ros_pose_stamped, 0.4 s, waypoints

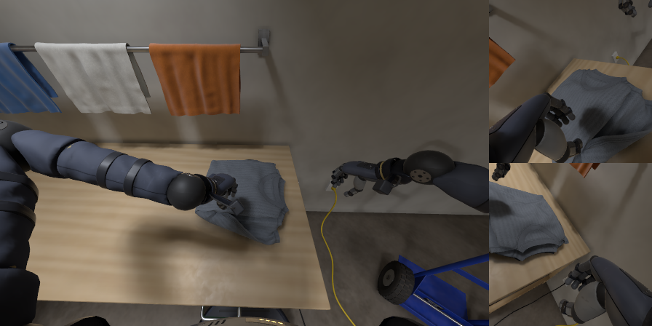R 449 -325 976, 0 0 -100, 88 48 0, 26, tips 15 26 124, 21 67 125, 4 68 125, -12 68 121, -27 70 109. L 414 53 963, 4 -3 -100, -92 40 -5, 34, tips 15 -22 124, 21 -71 125, 4 -71 125, -12 -72 121, -27 -74 109. Base. Head 0 46. Camera 131 0 1426, 70 0 -72, 0 -100 0
right_pose: {position: {x: 0.4491, y: -0.3250, z: 0.9756}, orientation: {x: 0.509, y: 0.861, z: -0.002, w: 0.000}}
right_gripper: {position: 0.0262}
right_thumb: {thumb_x: 0.0149, thumb_y: 0.0262, thumb_z: 0.1245}
right_index: {index_x: 0.0210, index_y: 0.0672, index_z: 0.1252}
right_middle: {middle_x: 0.0038, middle_y: 0.0676, middle_z: 0.1251}
right_ring: {ring_x: -0.0125, ring_y: 0.0677, ring_z: 0.1213}
right_little: {little_x: -0.0274, little_y: 0.0699, little_z: 0.1095}
left_pose: {position: {x: 0.4143, y: 0.0534, z: 0.9626}, orientation: {x: -0.549, y: 0.835, z: -0.024, w: 0.006}}
left_gripper: {position: 0.0340}
left_thumb: {thumb_x: 0.0150, thumb_y: -0.0223, thumb_z: 0.1241}
left_index: {index_x: 0.0211, index_y: -0.0713, index_z: 0.1252}
left_middle: {middle_x: 0.0039, middle_y: -0.0711, middle_z: 0.1250}
left_ring: {ring_x: -0.0124, ring_y: -0.0718, ring_z: 0.1212}
left_little: {little_x: -0.0272, little_y: -0.0741, little_z: 0.1089}
base: {forward: 0.0000, left: 0.0000, turn_left: 0.000}
head: {pan: 0.001, tilt: 0.801}

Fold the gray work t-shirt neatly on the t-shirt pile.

right_pose: {position: {x: 0.3534, y: -0.3182, z: 0.9175}, orientation: {x: 0.479, y: 0.878, z: -0.002, w: -0.002}}
right_gripper: {position: 0.0265}
right_thumb: {thumb_x: 0.0150, thumb_y: 0.0258, thumb_z: 0.1245}
right_index: {index_x: 0.0210, index_y: 0.0671, index_z: 0.1253}
right_middle: {middle_x: 0.0039, middle_y: 0.0673, middle_z: 0.1254}
right_ring: {ring_x: -0.0125, ring_y: 0.0682, ring_z: 0.1213}
right_little: {little_x: -0.0273, little_y: 0.0704, little_z: 0.1095}
left_pose: {position: {x: 0.4162, y: -0.0869, z: 0.8982}, orientation: {x: -0.527, y: 0.850, z: -0.022, w: 0.013}}
left_thumb: {thumb_x: 0.0151, thumb_y: -0.0220, thumb_z: 0.1242}
left_index: {index_x: 0.0211, index_y: -0.0710, index_z: 0.1252}
left_ring: {ring_x: -0.0124, ring_y: -0.0717, ring_z: 0.1212}
left_little: {little_x: -0.0270, little_y: -0.0740, little_z: 0.1089}
